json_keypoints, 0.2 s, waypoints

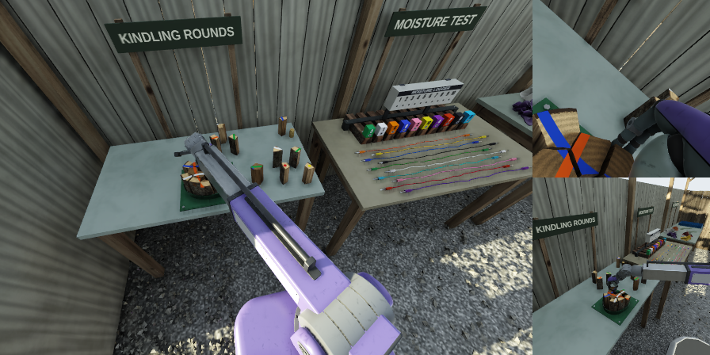R 806 300 131, -1 -2 -100, 100 0 -1, 35, tips 15 20 122, 24 69 123, 6 71 123, -8 29 64, -17 31 56. Base. Head -12 50. Camera 32 156 874, 63 -14 -77, -21 -98 0
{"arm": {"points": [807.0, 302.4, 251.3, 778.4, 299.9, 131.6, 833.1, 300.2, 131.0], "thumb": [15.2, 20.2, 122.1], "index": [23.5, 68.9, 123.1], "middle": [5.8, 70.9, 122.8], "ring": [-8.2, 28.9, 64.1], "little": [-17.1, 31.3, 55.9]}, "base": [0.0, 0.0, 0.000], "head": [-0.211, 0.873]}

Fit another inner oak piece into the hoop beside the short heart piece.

{"arm": {"points": [806.5, 302.1, 244.0, 785.2, 299.7, 124.3, 825.6, 299.8, 123.9], "thumb": [19.1, 56.9, 107.0], "index": [21.0, 47.2, 117.0], "middle": [4.9, 51.6, 115.6], "ring": [-8.4, 29.2, 62.6], "little": [-16.6, 31.3, 56.8]}, "base": [0.2, 0.0, -0.001], "head": [-0.216, 0.871]}
